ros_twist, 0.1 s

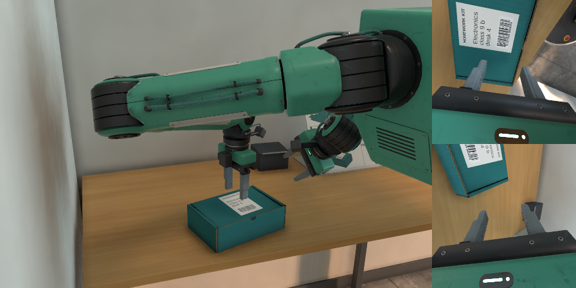R 400 76 195, 75 3 -67, 66 4 75, 59. L 440 237 147, 0 0 -100, -100 -4 0, 60. Base. Camera -419 788 649, 82 -47 -34, -50 -87 0

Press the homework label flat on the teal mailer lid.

right_twist: {linear: {x: 0.000, y: 0.000, z: 0.000}, angular: {x: 0.00, y: 0.00, z: 0.00}}
right_gripper: {position: 0.059}
left_twist: {linear: {x: -0.050, y: 0.214, z: 0.074}, angular: {x: 0.00, y: 0.00, z: 0.00}}
left_gripper: {position: 0.060}
cmd_vel: {linear: {x: 0.000, y: 0.000}, angular: {z: 0.00}}
